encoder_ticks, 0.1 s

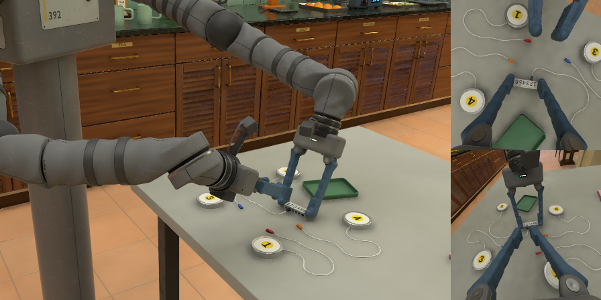R joints 38 24 -37 73 110 -71 136, 637 -42 85, 21 84 -50, 97 -24 0, 18. L joints 67 2 -64 25 -125 93 -116, 672 41 19, -10 -39 -91, -97 24 0, 54. Camera 979 -865 534, -44 81 -39, 87 48 3
2484,2317,1631,2883,3296,1237,3594,18,2811,2074,1323,2333,623,3101,725,54

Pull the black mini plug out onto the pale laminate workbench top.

2484,2317,1631,2883,3296,1237,3594,18,2811,2080,1322,2346,622,3105,731,44
